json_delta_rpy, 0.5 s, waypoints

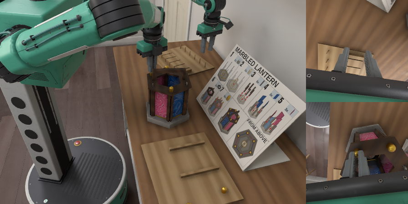R 439 40 206, 0 0 -100, 71 70 0, 6. L 651 275 195, -1 0 -100, -75 -66 1, 33. Base. Camera 599 -825 740, -14 77 -63, 98 18 1

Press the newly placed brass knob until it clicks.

{"right": {"position": {"x": 0.6, "y": -0.3, "z": -13.3}, "rotation": {"roll": 0.0, "pitch": -0.1, "yaw": 0.0}, "grip": 0.15}, "left": {"position": {"x": 1.2, "y": 0.2, "z": -1.1}}, "base": {"forward": 0.0, "left": -0.1, "turn_left": 0.0}}
